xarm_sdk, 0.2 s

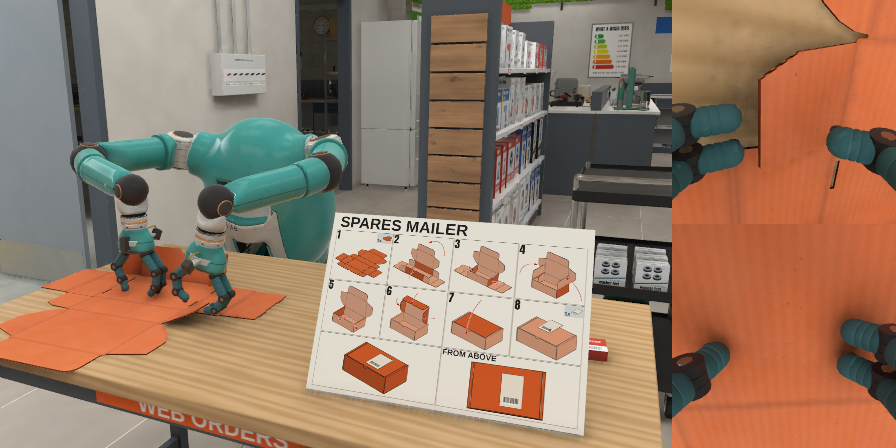R 568 -63 15, 2 0 -100, 5 100 1, 66, tips 0 -42 141, 12 41 142, -12 40 142. L 663 150 30, -1 -25 -97, -5 -97 25, 46, tips 0 33 130, 12 -31 131, -12 -30 130. Base. Camera 1725 821 501, -92 -31 -24, -32 95 -1
right.set_servo_cartesian([568.4, -62.7, 15.4, 179.6, 1.3, 177.0])
right.set_gripper_position(443)
right.move_thumb(0.0, -42.0, 141.4)
right.move_index(11.5, 41.2, 142.3)
right.move_middle(-11.5, 40.5, 142.1)
left.set_servo_cartesian([663.3, 149.9, 29.7, 165.2, -0.5, -3.0])
left.set_gripper_position(309)
left.move_thumb(0.0, 32.5, 129.8)
left.move_index(11.5, -30.6, 130.5)
left.move_middle(-11.5, -30.2, 130.5)
base.move(0.0, 0.0, 0.0)

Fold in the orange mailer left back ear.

right.set_servo_cartesian([567.4, -62.8, -0.1, 179.0, 1.1, 177.1])
right.set_gripper_position(450)
right.move_thumb(0.0, -40.2, 142.9)
right.move_index(11.5, 45.1, 144.0)
right.move_middle(-11.5, 40.8, 142.1)
left.set_servo_cartesian([664.7, 146.1, 16.1, 158.0, -0.4, -2.9])
left.set_gripper_position(310)
left.move_thumb(0.0, 32.5, 129.9)
left.move_index(11.5, -31.0, 130.6)
left.move_middle(-11.5, -31.1, 130.3)
base.move(0.2, -0.1, 0.0)
